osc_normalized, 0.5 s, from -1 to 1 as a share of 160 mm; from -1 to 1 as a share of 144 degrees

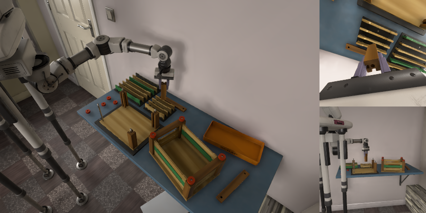R 852 -66 165, 0 0 -100, -90 44 0, 31. Base. Camera 530 -892 873, 24 67 -70, 94 -33 1

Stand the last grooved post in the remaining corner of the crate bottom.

[0.000, 0.000, 0.000, 0.000, 0.000, 0.000, 0.99, -0.254, 0.453, 0.000]
